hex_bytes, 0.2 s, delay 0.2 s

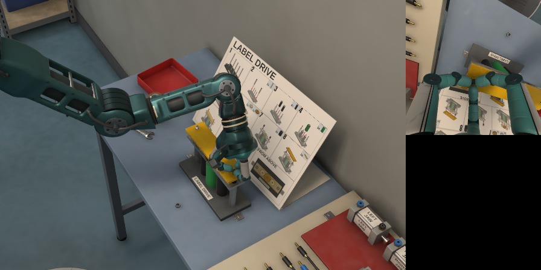R 87 1103 889, 1 100 1, -40 0 92, 9, tips 0 -13 137, 11 7 136, -11 6 137. Base. Camera 1263, 0 74 68, 100 -1 0

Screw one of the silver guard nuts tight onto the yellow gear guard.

8057FF8967F37FF2CEEEC8008167DF80080080081A7F17E6800800800
